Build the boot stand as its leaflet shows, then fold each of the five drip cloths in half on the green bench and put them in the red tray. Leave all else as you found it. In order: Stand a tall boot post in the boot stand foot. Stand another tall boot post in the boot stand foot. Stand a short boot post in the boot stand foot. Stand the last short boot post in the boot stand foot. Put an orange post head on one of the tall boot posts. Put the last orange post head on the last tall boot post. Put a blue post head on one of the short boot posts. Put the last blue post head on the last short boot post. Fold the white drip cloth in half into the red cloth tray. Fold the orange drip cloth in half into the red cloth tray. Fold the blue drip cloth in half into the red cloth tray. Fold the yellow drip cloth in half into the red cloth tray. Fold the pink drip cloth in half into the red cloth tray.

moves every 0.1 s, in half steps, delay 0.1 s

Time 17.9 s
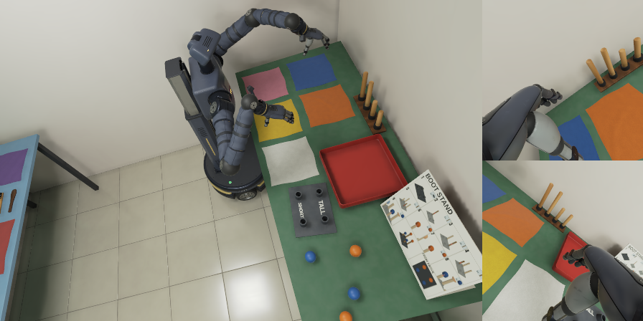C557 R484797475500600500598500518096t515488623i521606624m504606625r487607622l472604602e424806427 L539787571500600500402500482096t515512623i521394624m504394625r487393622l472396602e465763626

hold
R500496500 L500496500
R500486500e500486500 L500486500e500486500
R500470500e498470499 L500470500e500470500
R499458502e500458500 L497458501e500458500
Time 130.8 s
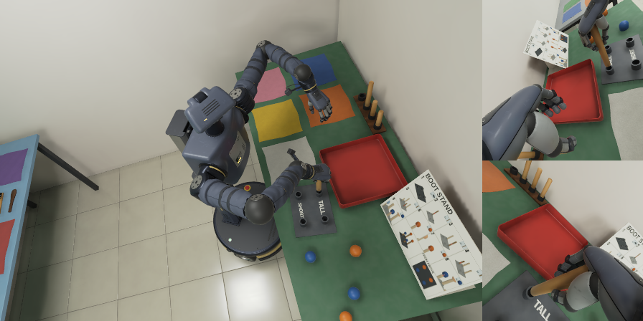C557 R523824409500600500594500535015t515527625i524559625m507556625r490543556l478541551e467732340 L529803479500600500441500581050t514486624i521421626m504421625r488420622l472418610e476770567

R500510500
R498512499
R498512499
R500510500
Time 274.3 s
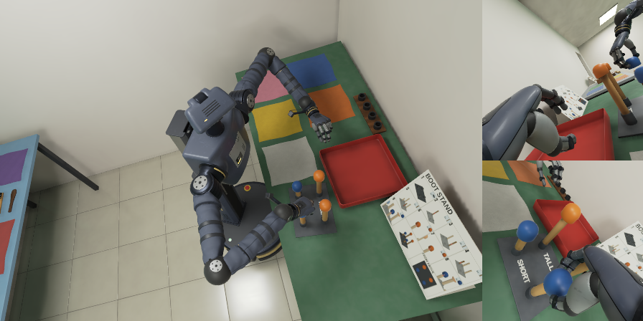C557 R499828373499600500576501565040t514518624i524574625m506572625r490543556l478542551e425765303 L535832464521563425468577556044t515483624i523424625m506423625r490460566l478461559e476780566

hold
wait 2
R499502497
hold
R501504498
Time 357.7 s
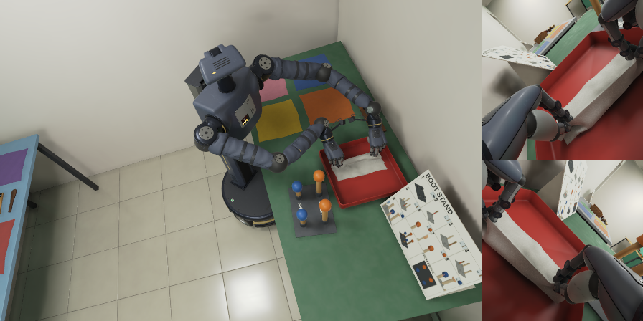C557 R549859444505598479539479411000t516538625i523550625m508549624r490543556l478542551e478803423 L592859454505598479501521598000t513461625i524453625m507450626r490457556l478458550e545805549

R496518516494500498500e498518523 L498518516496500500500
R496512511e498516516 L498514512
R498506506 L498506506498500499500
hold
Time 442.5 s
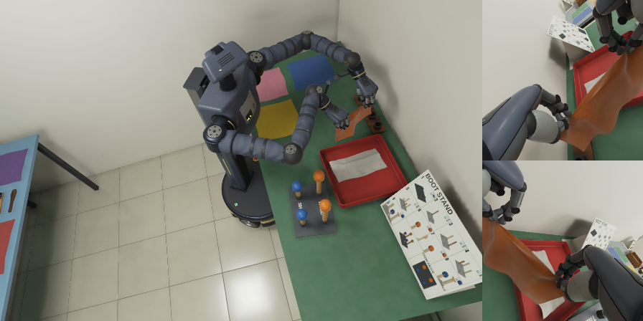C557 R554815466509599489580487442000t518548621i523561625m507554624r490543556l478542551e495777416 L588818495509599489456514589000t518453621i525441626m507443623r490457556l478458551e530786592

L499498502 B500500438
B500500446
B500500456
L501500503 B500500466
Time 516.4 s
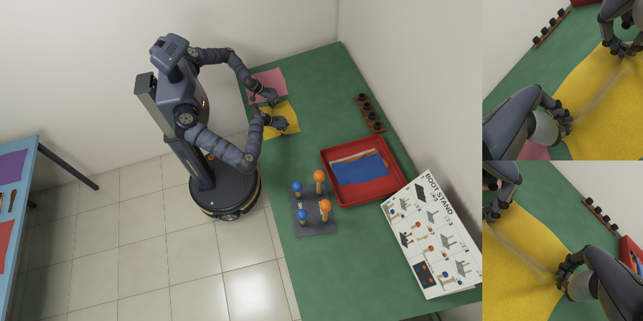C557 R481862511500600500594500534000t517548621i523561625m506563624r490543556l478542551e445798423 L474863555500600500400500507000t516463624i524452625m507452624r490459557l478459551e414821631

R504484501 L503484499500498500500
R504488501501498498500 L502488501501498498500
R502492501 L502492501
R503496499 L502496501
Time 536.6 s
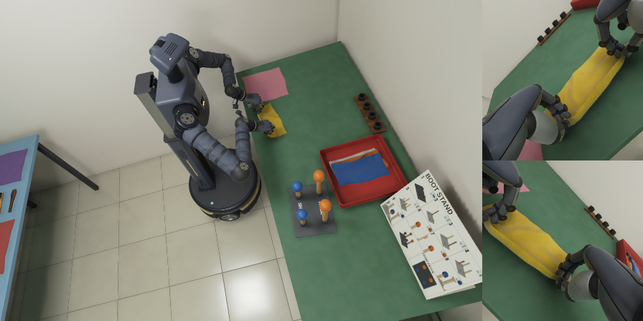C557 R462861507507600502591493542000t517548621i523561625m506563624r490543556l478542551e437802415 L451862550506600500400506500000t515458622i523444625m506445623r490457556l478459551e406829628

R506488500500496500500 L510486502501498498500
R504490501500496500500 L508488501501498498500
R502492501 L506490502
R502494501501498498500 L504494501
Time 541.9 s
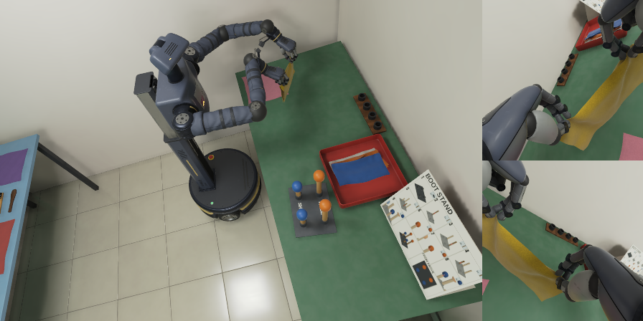C557 R490816552513599495598486486000t517548621i523561625m506563624r490543556l478542551e461777477 L506817593513599494418514556000t515458622i523444625m506445624r490457556l478459551e414794647

hold
B503500496
B509500487
B517500474
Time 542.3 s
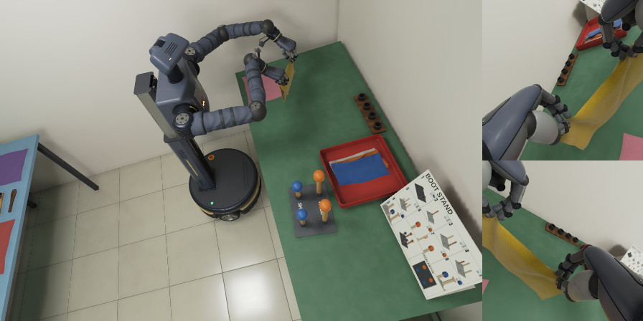C557 R490816552513599495598486486000t517548621i523561625m506563624r490543556l478542551e462777477 L507816593513599494418514556000t515458622i523444625m506445624r490457556l478459551e415794647

R506502496 B525499462
L508502497502502501500 B533498450
R505502493 L507502494 B540498442
B545497436
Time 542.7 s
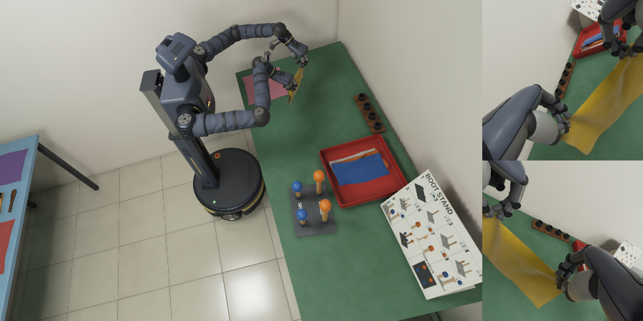C557 R503816538513599493596486475000t517548621i523561625m506563624r490543556l478542551e466777466 L524816577512599493425514565000t515458622i523444625m506445624r490457556l478459551e438794640

B549497429
B552496424
B553496422
R500500496t500508497 L500498496 B553496423
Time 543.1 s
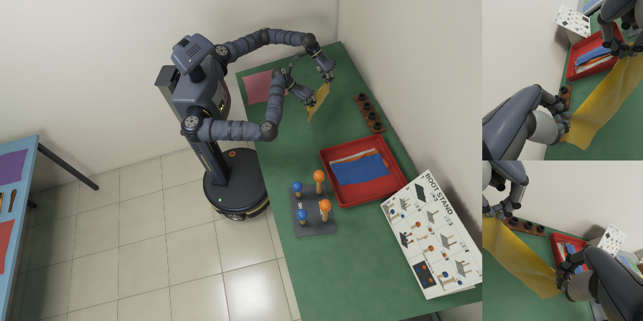C557 R524816506511599491589486456000t517548621i523561625m506563624r490543556l478542551e473777444 L552817541511599491441514579000t515458622i523444625m506445624r490457556l478459551e482794620

B551496426
B548497429
B544497436
B539498443
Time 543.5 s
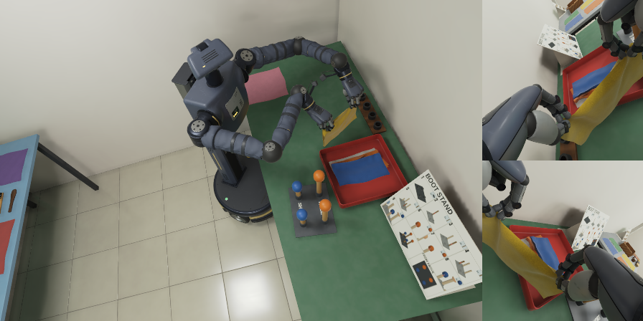C557 R538817468508599489576487437000t517549622i523562625m506563624r490543556l478542551e474777419 L574817495508599489460513591000t515458622i523444625m506445624r490457556l478459551e523794589

Rt500508496 L497498503 B533498452
R497498503 B526499463
L498498506 B518499475
R498496506 B509499487
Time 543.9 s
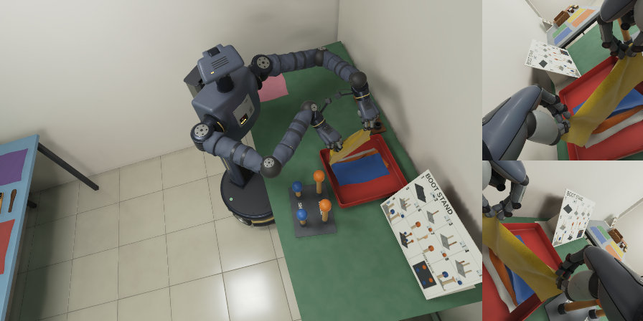C557 R543817442507599488566487426000t517549621i523562625m506563624r490543556l478542551e473777403 L582817463506599488474513596000t515458622i523444625m506445624r490457556l478459551e545794563

R499496508 L499496508
L497496507
hold
hold
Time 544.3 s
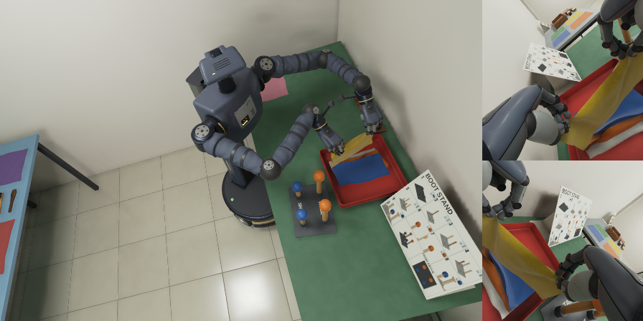C557 R543816439507599488565486425000t517549621i523562625m506563624r490543556l478542551e473777401 L583816459506599488476513596000t515458622i523444625m506445624r490457556l478459551e548793560

hold
hold
hold
B500500500
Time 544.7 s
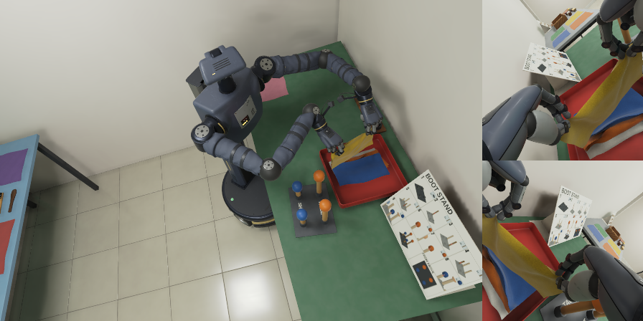C557 R543816438506599488565486425000t517549621i523562625m506563624r490543556l478542551e473777401 L583817459506599488476513596000t515458622i523444625m506445624r490457556l478459551e548794560

hold
hold
hold
hold
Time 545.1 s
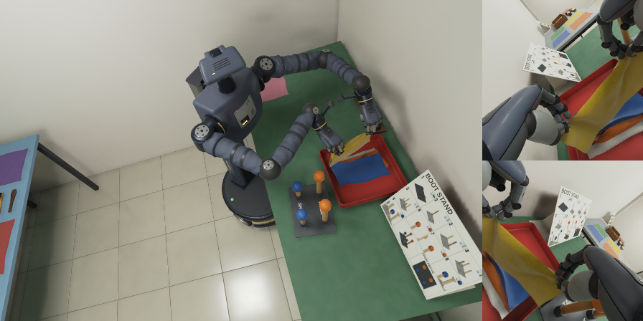C557 R543816439506599488565486425000t517549621i523562625m506563624r490543556l478542551e473777401 L583816459506599488476513596000t515458622i523444625m506445624r490457556l478459551e548793560

hold
hold
hold
hold
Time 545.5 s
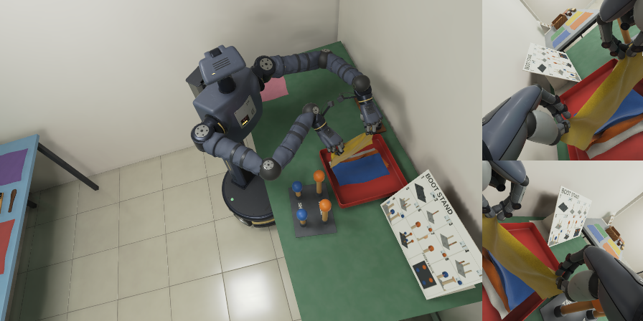C557 R543816439507599488565486425000t517549621i523562625m506563624r490543556l478542551e473777401 L583816459506599488476514596000t515458622i523444625m506445624r490457556l478459551e548793560

hold
hold
hold
hold
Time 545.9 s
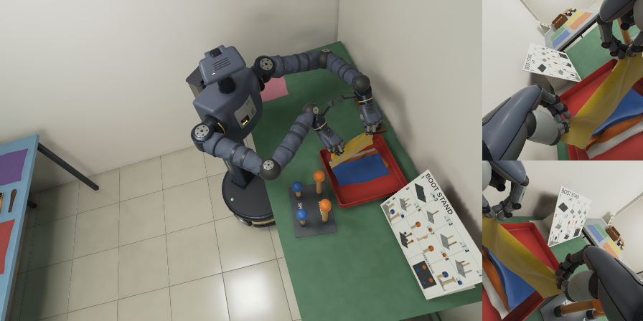C557 R543816439506599488565486425000t517549621i523562625m506563624r490543556l478542551e473777401 L583816459506599488476514596000t515458622i523444625m506445624r490457556l478459551e548793560

hold
hold
hold
hold
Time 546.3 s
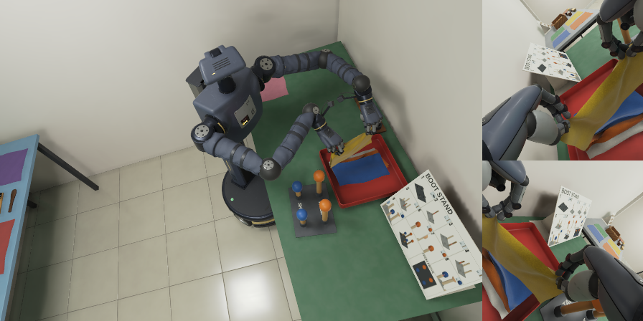C557 R543816439506599488565486425000t517549621i523562625m506563624r490543556l478542551e473777401 L583816459506599488476514596000t515458622i523444625m506445624r490457556l478459551e548793560

hold
hold
hold
hold
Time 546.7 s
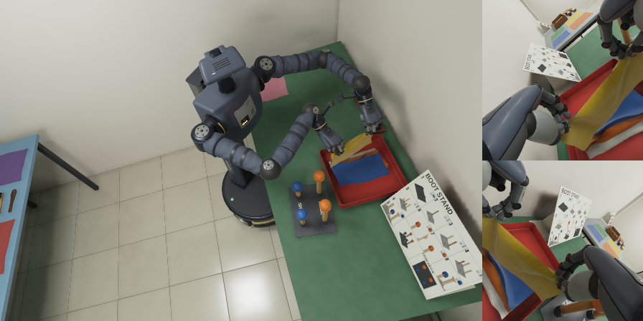C557 R543816439506599488565486425000t517549621i523562625m506563624r490543556l478542551e473777401 L583816459506599488476514596000t515458622i523444625m506445624r490457556l478459551e548793560

hold
hold
hold
hold
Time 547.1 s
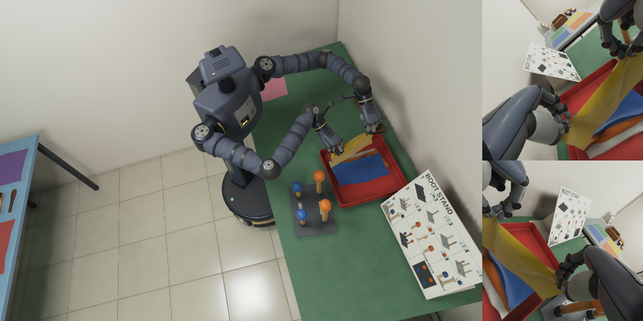C557 R543816439506599488565486425000t517549621i523562625m506563624r490543556l478542551e473777401 L583816459506599488476514596000t515458622i523444625m506445624r490457556l478459551e548793560

hold
hold
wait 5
R501502496 L502502494
R504504491498502499500 L505504487498502499500
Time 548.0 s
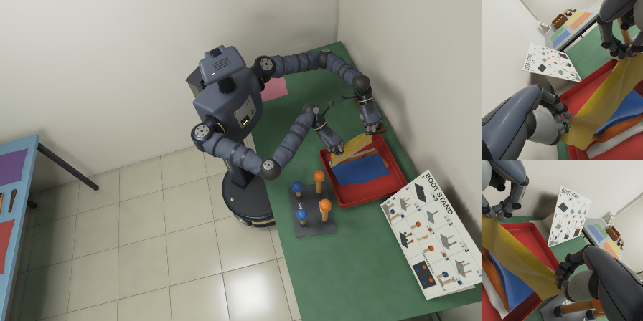C557 R543816439507599488565486425000t517549621i523562625m506563624r490543556l478542551e473777401 L583816459506599488476514596000t515458622i523444625m506445624r490457556l478459551e548793560

R504506482496504499500 L508506479496504499500
R507508477496504499500 L510506474496504499500
R511512472496504499500 L513508466497504497500
R512514468496506499500 L516510459495506496500
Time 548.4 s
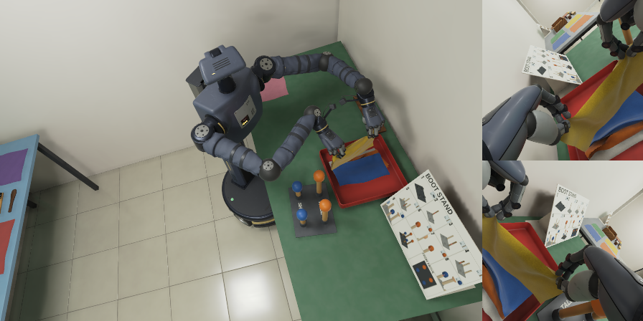C557 R544817435507599486563484424000t517549621i523562625m506563624r490543556l478542551e472778400 L584818455507599486478515596000t515458622i523444625m506445624r490457556l478459551e549795556

R513516464495508496500 L517512455494506498500
R513514464495508496500 L519512456494506498500
R513514464494506498500 L519512456495506496500
R513514466494506498500 L516512457495506496500
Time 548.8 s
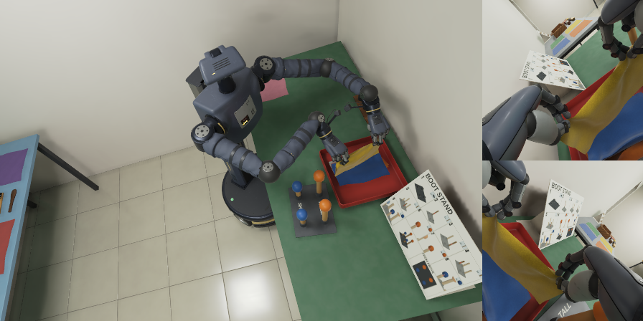C557 R548821427508598482558480421000t517549621i523562625m506563624r490543556l478542551e471779399 L589820445508598481483520597000t515458622i523444625m506445624r490457556l478459551e550797548

R512516464494506498500 L516512457494506498500
R513516464494506498500 L517512455494506498500
R513514464494508498500e500498500 L517512455493506497500
R513514466494508498500 L517512455493506497500
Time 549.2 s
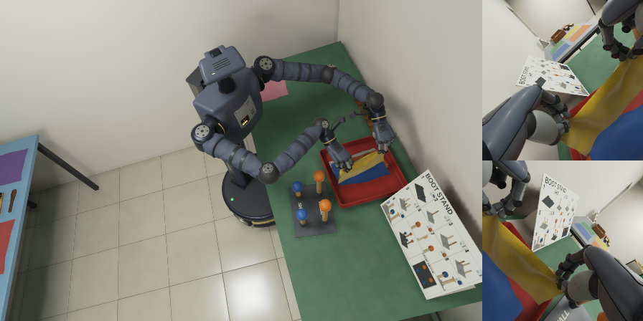C557 R551824419508597477554476419000t517549621i523562625m506563624r490543556l478542551e471781399 L592823435508597477488523596000t515458622i523444625m506445624r490457556l478459551e550799538

R513514466494506498500 L519512456494506498500
R513514464494506498500 L519512456495506496500
R514514463493506497500 L517512455495506496500
R513516466494506498500 L516512457494506498500
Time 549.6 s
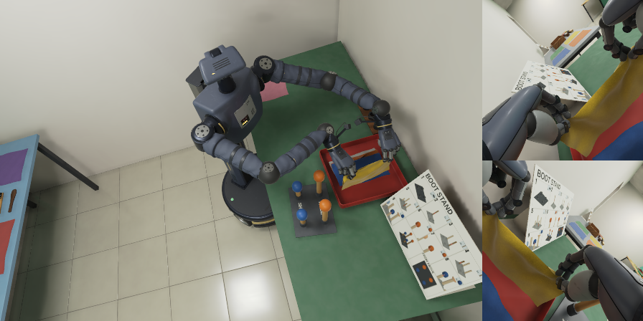C557 R554827413508596473550473418000t517549621i523562625m506563624r490543556l478542551e471781399 L596826426509596473492527596000t515458622i523444625m506445624r490457556l478459551e550800527

R512522468494506498500 L516518459493506497500
R511526472494506498500 L514524463493506497500
R508534479493506497500 L511532472494504498500
R505538487 L506538483494504498500
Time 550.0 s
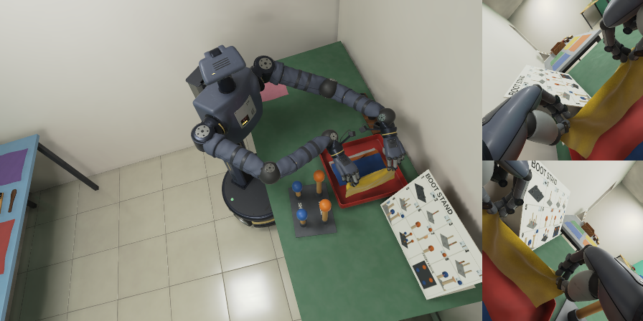C557 R557832405508594468546468417000t517549621i523562625m506563624r490543556l478542551e471784400 L600830416509594468498532595000t515458622i523444625m506445624r490457556l478459551e548800516

R499540504496502499500 L500540500
R495534519498502499500 L496532516
R492526533500502500500e506532519 L494524532502502501500
R491518541502502501500 L493518540
